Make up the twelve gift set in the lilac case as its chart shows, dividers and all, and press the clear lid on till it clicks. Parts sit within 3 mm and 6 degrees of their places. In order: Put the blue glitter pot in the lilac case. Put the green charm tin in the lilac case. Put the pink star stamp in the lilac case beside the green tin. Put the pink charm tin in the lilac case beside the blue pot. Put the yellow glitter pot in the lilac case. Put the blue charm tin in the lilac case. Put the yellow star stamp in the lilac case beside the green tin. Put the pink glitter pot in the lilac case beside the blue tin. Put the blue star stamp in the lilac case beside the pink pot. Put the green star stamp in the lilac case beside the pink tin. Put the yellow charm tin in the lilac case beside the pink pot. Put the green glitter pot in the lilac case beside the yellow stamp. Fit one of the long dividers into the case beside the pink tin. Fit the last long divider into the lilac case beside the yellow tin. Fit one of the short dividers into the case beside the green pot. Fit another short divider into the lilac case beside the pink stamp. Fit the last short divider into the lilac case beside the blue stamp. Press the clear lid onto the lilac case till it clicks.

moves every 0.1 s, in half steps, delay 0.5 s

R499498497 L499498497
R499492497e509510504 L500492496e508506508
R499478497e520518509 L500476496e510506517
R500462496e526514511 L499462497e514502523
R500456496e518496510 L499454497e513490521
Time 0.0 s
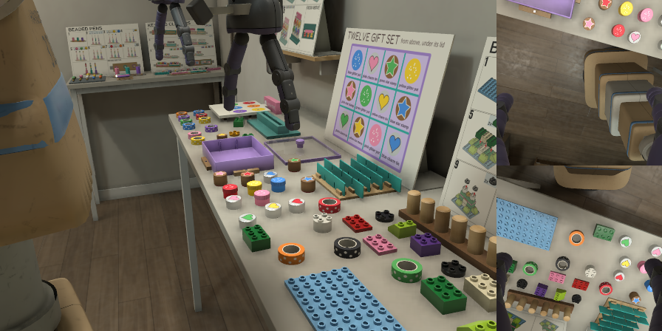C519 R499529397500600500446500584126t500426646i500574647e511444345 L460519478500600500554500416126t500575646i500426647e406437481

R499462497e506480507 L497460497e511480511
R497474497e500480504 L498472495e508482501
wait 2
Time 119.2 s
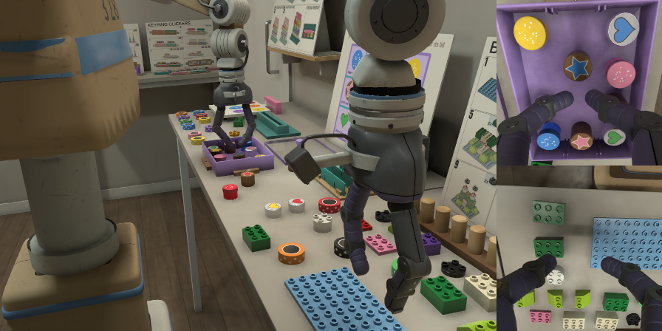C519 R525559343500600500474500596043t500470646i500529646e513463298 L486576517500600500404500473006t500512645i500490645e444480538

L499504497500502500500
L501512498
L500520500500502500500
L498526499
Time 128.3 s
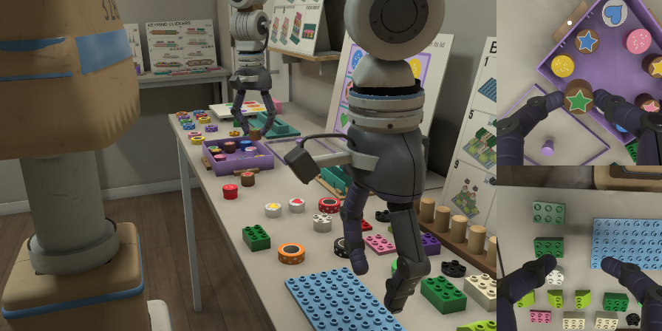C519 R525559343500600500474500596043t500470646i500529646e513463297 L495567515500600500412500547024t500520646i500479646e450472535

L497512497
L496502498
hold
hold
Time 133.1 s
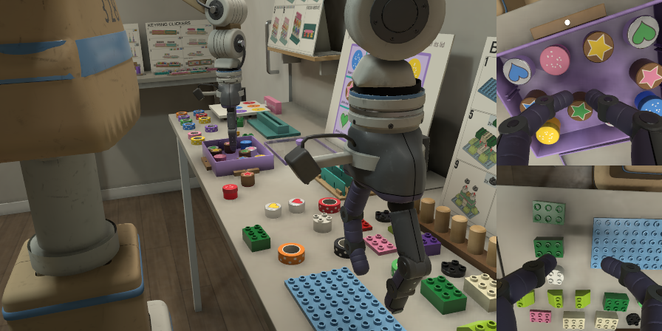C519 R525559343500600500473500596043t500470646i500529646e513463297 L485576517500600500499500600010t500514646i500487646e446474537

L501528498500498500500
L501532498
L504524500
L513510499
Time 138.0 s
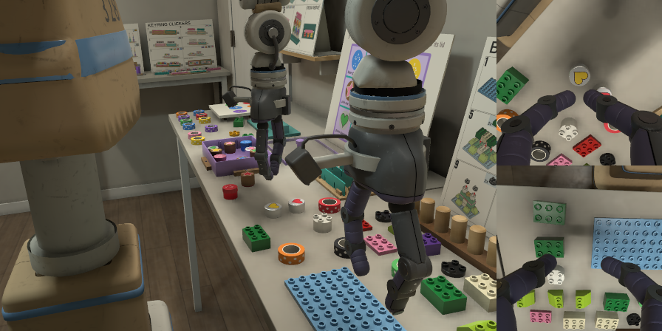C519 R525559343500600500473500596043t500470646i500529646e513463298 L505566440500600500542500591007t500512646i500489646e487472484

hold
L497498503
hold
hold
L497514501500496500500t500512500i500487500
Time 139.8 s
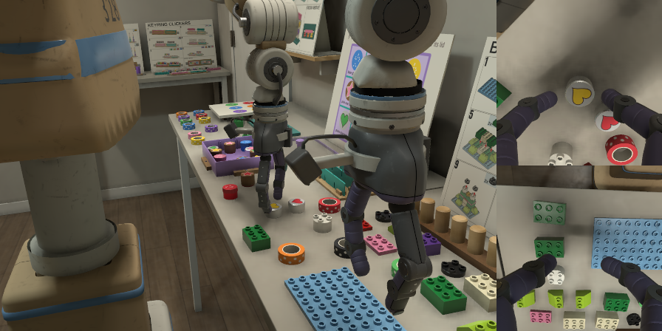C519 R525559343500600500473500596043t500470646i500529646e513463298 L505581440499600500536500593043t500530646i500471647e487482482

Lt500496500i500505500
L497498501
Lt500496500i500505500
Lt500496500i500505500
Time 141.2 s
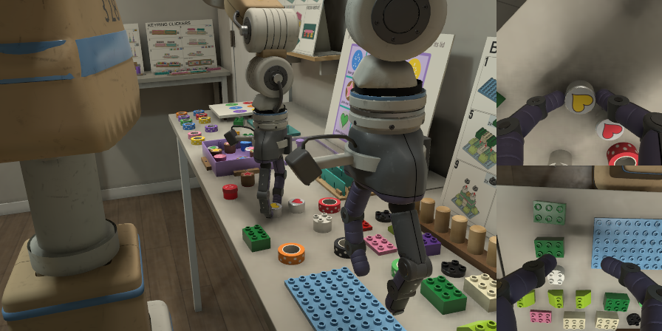C519 R525559343500600500474500596043t500470646i500529646e513463298 L505584440500600500536500593028t500523646i500479646e486484481

L493426510
L489438530
L486458553500502500500
L480476578
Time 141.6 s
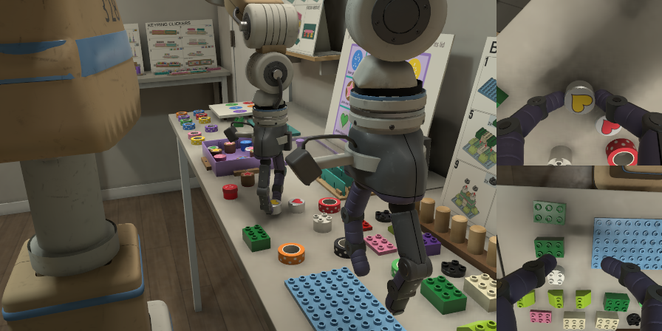C519 R525559343500600500473500596043t500470646i500529646e513463298 L505581440500600500536500593025t500522645i500480646e487483482

L475490596500502500500
L472496607500504500500
L470498611
L469498613501504503500e446490586
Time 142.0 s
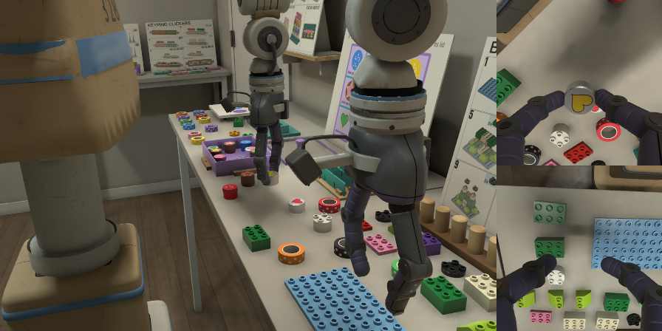C519 R525559343500600500473500596043t500470646i500529646e513463298 L504567445500600500536500593025t500522645i500480646e485472489

L468498617e439488583
L470498616500502500500e433488576
L470498616500504500500e428494572
L471498614e428498561
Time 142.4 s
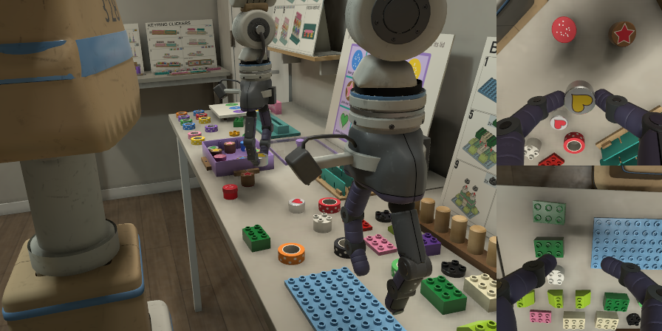C519 R525559343500600500473500596043t500470646i500529646e513463298 L499566463501600500538500592025t500522645i500480646e480471504

L471498609
L474500593502502501500
L479504574
L486514553
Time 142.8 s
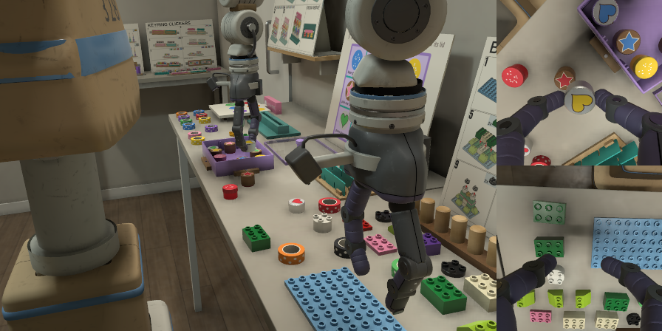C519 R525559343500600500474500596043t500470646i500529646e513463297 L493566490500600500541500591025t500522645i500480646e463468525

L490522533501502498500
L494516515
hold
hold
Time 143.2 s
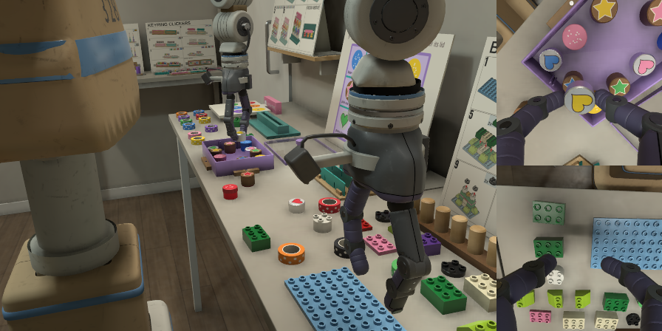C519 R525559343500600500474500596043t500470646i500529646e513463297 L488567510500600500542500591025t500522645i500480646e450469535

hold
hold
hold
L501498498
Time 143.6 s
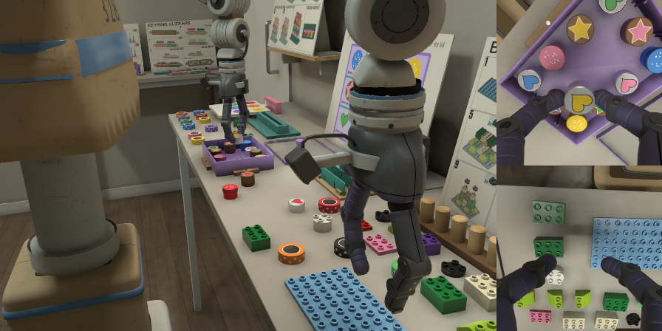C519 R525559343500600500474500596043t500470646i500529646e513463297 L487570514500600500543500590025t500522645i500480646e447471536

hold
L499498497
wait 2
L496512498
L497528497500502500500
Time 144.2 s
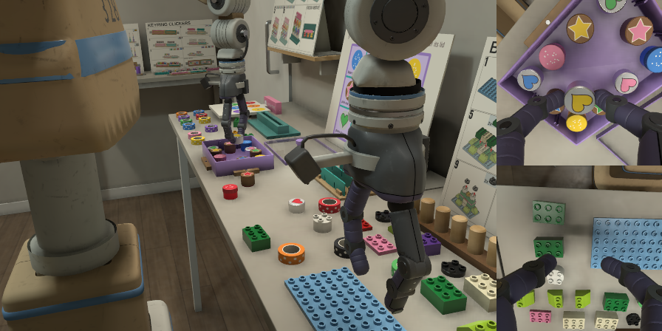C519 R525559343500600500473500596043t500470646i500529646e513463298 L487570514500600500543500590025t500522645i500480646e448471536

L496542498
L498546499
L497540501
L498528499
L496514498
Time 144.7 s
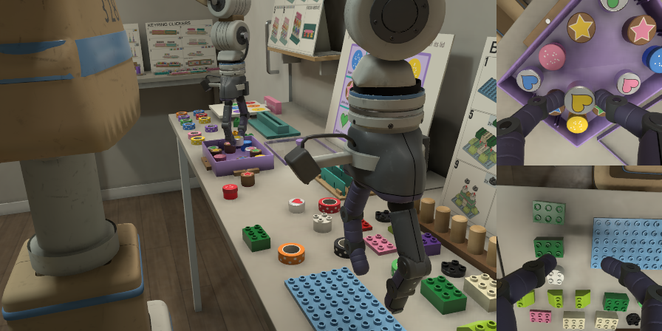C519 R525559343500600500473500596043t500470646i500529646e513463297 L487573514500600500543500590025t500522645i500480646e448472536

hold
hold
hold
Lt500492498i500512496
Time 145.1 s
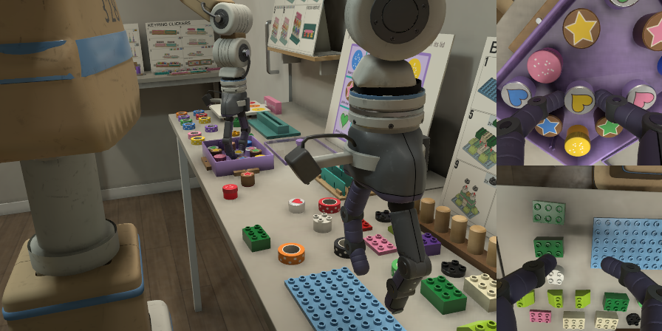C519 R525559343500600500473500596043t500470646i500529646e513463297 L487582514500600500544500590025t500522645i500480646e450477535

Lt500497499i500504499
Lt500501500i500499500
Lt500503500i500497500
Lt500504500i500496500
hold
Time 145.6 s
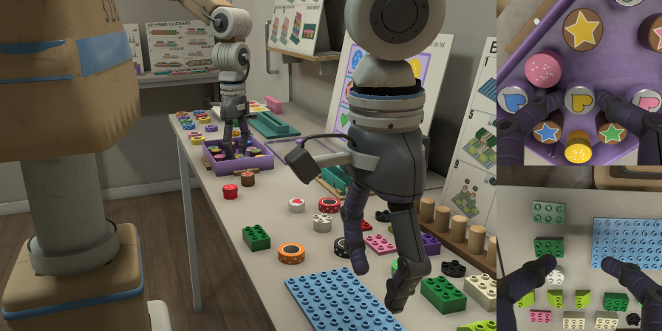C519 R525559343500600500474500596043t500470646i500529646e513463297 L487583514500600500544500590025t500522645i500480646e450478535

Li500496500
hold
L498494499t500501500
L498474499
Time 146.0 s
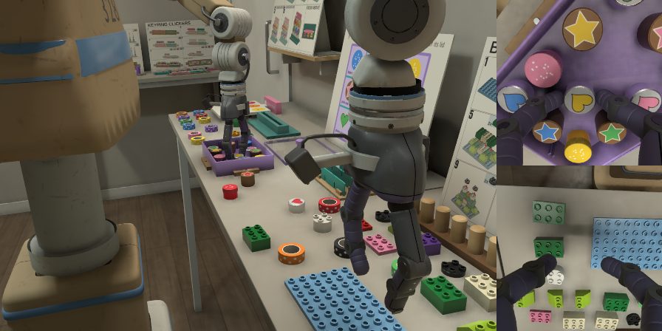C519 R525559343500600500474500596043t500470646i500529646e513463297 L487583514500600500544500590031t500524646i500477647e450478535

L498454499
L499446497
L498450499
L498468499
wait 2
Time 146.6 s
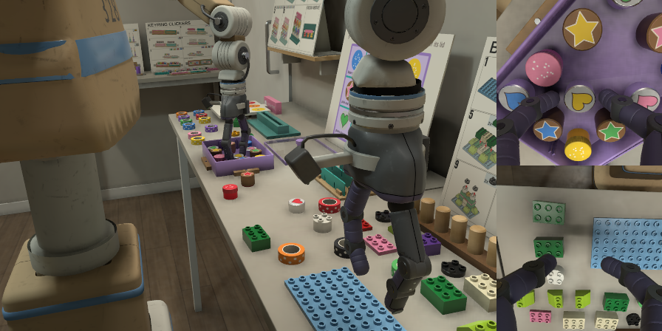C519 R525559343500600500473500596043t500470646i500529646e513463297 L487581514500600500544500590038t500527646i500473647e450477535

hold
hold
R516500494500506500500 L496480498
R538504488500514500500 L495460496
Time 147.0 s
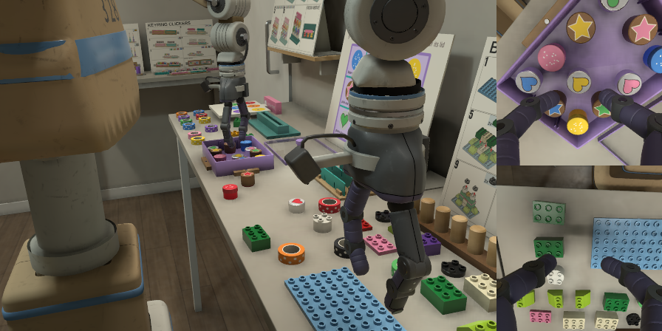C519 R525559343500600500474500596043t500470646i500529646e513463297 L487572514501600500544500590038t500527646i500473647e447472536

R561506480500522500500 L493448486
R573508477500528500500 L488448473
R563508479501524498500 L479458458
R546504485501516498500e509502515 L473470452
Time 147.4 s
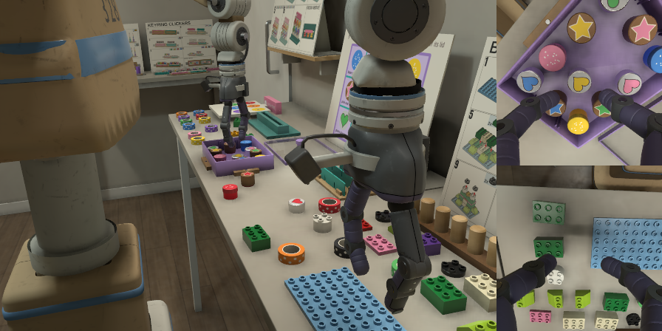C519 R527559343500600500475500597043t500470646i500529646e513464297 L487571514500600500544500590038t500527646i500473647e447472536

R523500492499510497500e507496514 L473480452
R508498497 L477486462
R498498499 L486492481
hold
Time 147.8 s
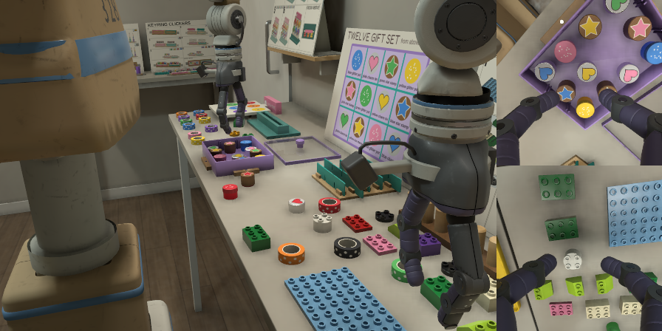C519 R540561338499600500491500600043t500470646i500529646e514465299 L485561509501600500544499590038t500527646i500473647e446467537

L499498497
hold
hold
hold
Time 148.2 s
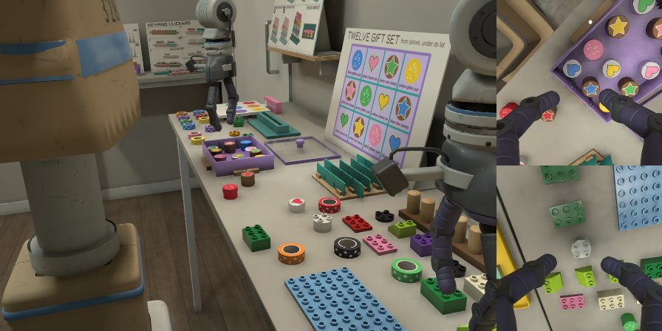C519 R543562337500600500496500600043t500470646i500529646e515465300 L481558501501600501544499590038t500527646i500473647e447466536

R496498498
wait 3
B503502500
B510507500
B519514500
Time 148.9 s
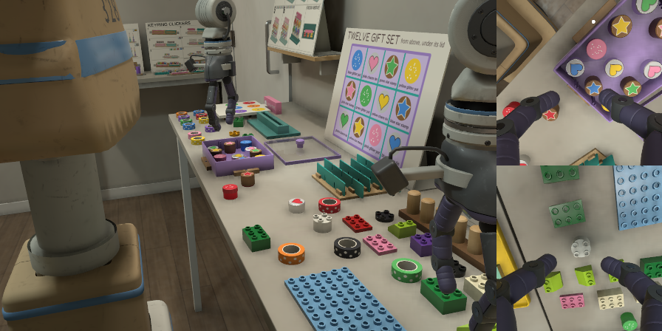C519 R543562337500600500496500600043t500470646i500529646e515465300 L481558501500600500544500590038t500527646i500473647e447465536

B528521500
B535526500
B537528499
B536527499
B532523500
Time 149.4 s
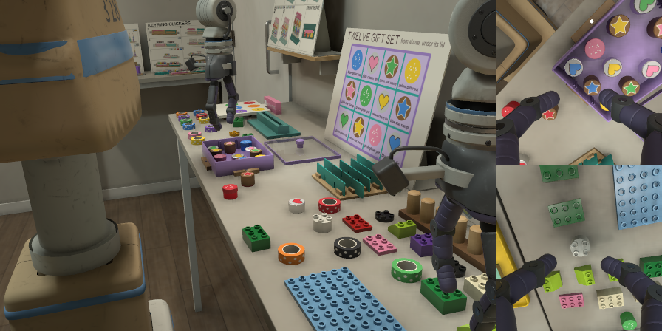C519 R544562338500600500496500600043t500470646i500529646e516465302 L482558502501600500544499590038t500527646i500473647e449466537

B525518500
B515511500
R496498494
hold
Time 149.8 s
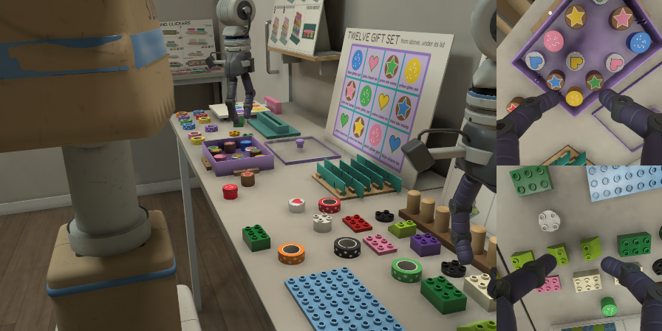C519 R555562352500600500496500600043t500470646i500529646e526465315 L492558516500600500544500590038t500527646i500473647e459466550

hold
hold
L501500503
hold
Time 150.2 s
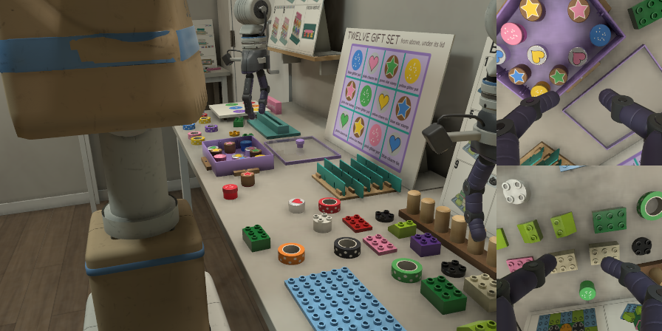C519 R563562362500600500496500600043t500470646i500529646e534465324 L500559526500600500544500590038t500527646i500473647e467465560

hold
hold
hold
hold
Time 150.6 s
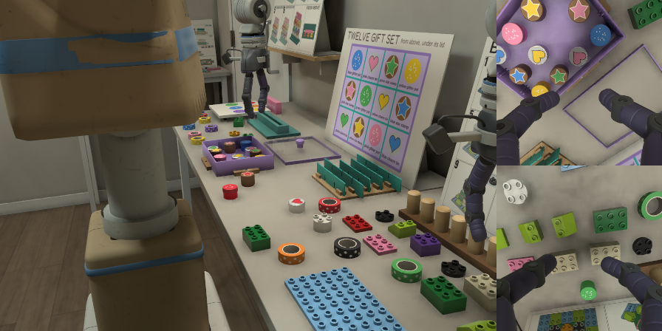C519 R562562361500600500496500600043t500470646i500529646e534465324 L500558525500600500544500590038t500527646i500473647e467465560

R516500504
R533504510
R558506518
R575510523
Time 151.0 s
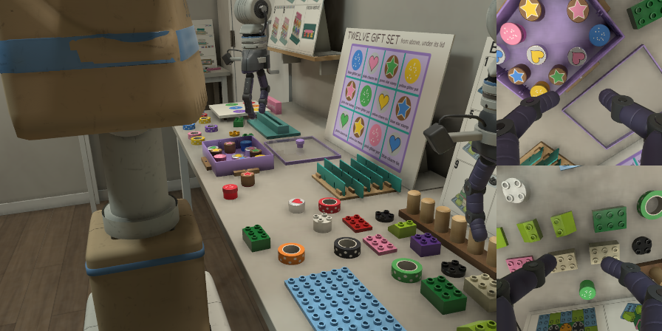C519 R562562362500600500496500600043t500470646i500529646e534465324 L500558526500600500544500590038t500527646i500473647e467466560

R582510526
R579510523
R564508518
R542504514501498498500
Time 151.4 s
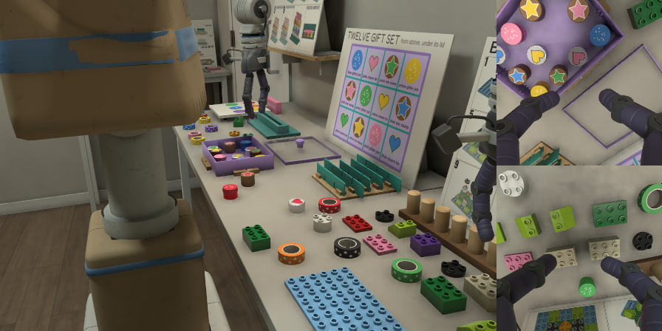C519 R566562362500600500496500600043t500470646i500529646e535465327 L500558526500600500544500590038t500527646i500473647e467466560

R519500506
hold
hold
hold
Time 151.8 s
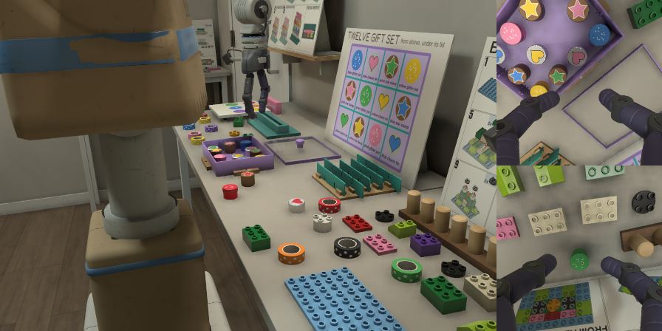C519 R584565368499600500496500600043t500470646i500529646e542470345 L500558526500600500544500590038t500527646i500473647e467465560

hold
R498514495
R499532491
R499540491500502500500
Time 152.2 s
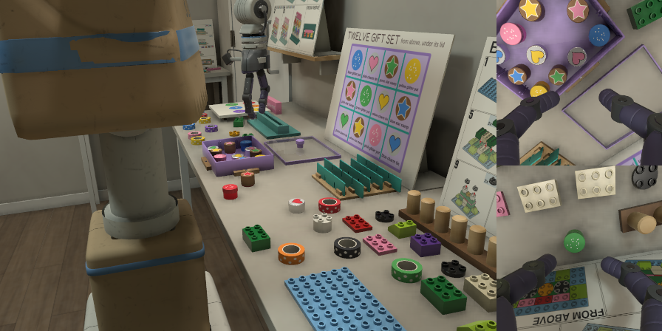C519 R588566369500600500495500600043t500470646i500529646e543471348 L500558526500600500544500590038t500527646i500473647e467465560

R501540494
R500538496
R497536497
R496534498
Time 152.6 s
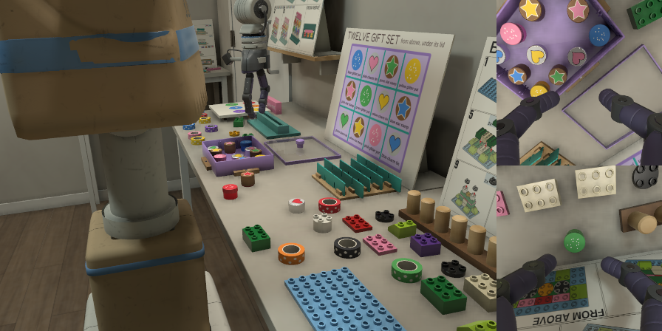C519 R588568369500600500495500600043t500470646i500529646e543473348 L500558526500600500544500590038t500527646i500473647e467466560

R496528500
R496516500
R496506498
hold
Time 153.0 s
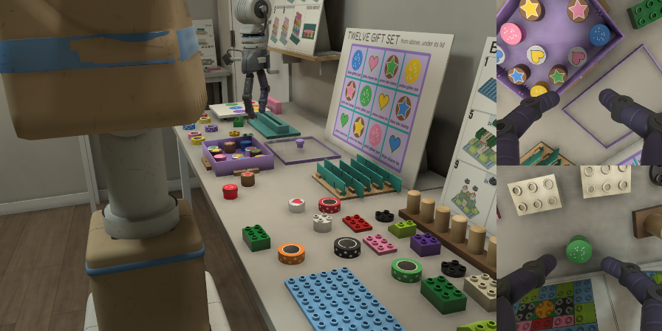C519 R589577368499600500496500600043t500470646i500529646e543480351 L500558526500600500544500590038t500527646i500473647e467466560

hold
Rt500506500i500496500
hold
Rt500506500i500496500
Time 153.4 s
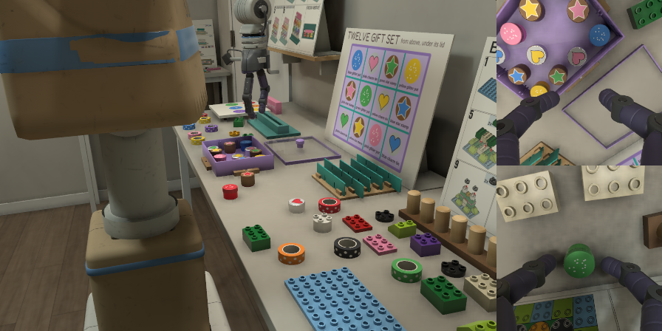C519 R589582368500600500496500600043t500470646i500529646e543483352 L500558526500600500544500590038t500527646i500473647e467465560

Rt500506500i500496500
Rt500506500i500496501
Rt500506500i500496501
Rt500502499i500498499
Rt500505498i500491497
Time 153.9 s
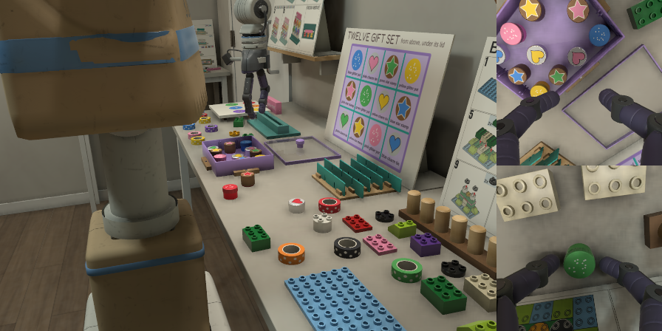C519 R589582368500600500496500600034t500475646i500526646e543483352 L500558526500600500544500590038t500527646i500473647e467466560

Rt500509496i500485494
Rt500511496i500483494
R496492498t500511496
R496472498
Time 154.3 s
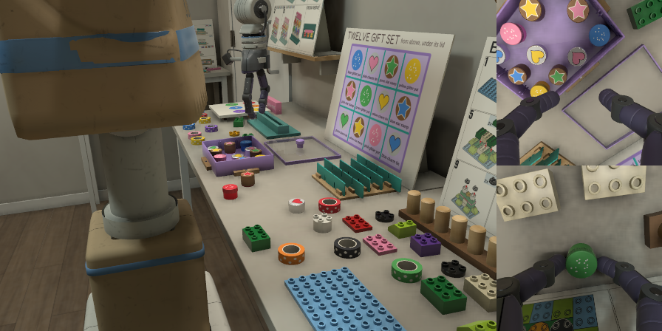C519 R589582368500600500496500600027t500480647i500524647e543483352 L500558526500600500544500590038t500527646i500473647e467465560

R496446498
R494422499
R490412504500498500500
R475424518500492500500
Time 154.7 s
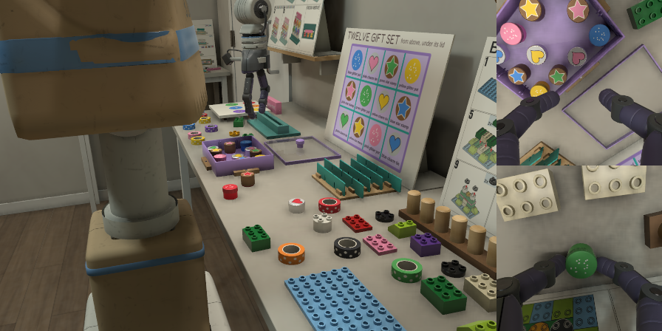C519 R589582368500600500496500600025t500481646i500522646e543483352 L500558526500600500544500590038t500527646i500473647e467466560

R459446535499486502500
R438472554499480502500
R423488569499474502500
R413496578500470500500
